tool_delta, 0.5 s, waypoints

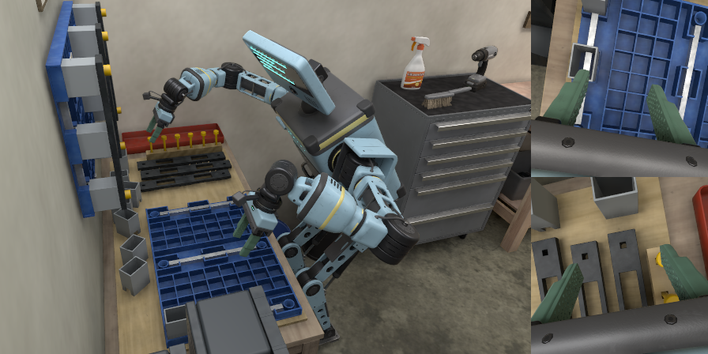R -413 810 1471, -50 85 -19, -34 1 94, 81. L -24 733 787, -43 89 -13, -28 0 96, 61. Base. Camera 974, 3 56 83, 100 -5 0

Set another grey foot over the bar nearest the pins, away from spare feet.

R587506605497512505500 L459574494498491504500 B500500500
